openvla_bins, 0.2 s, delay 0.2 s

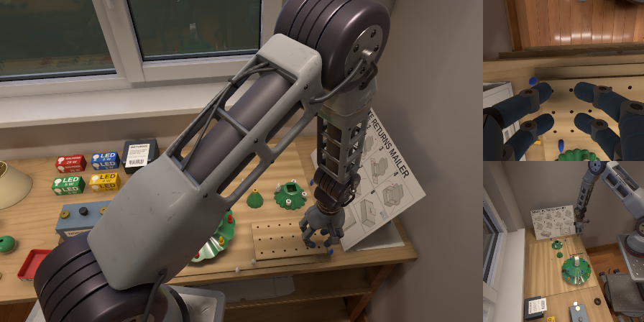R 214 213 886, 1 69 73, -100 7 -4, 22, tips 19 -19 147, 18 19 146, -18 19 146, -18 -19 146. Base. Camera 908, -2 -69 -73

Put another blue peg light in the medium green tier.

139 138 134 128 122 121 45 128 128 128 128 128 128 128 128 128 128 128 128 128 128 128
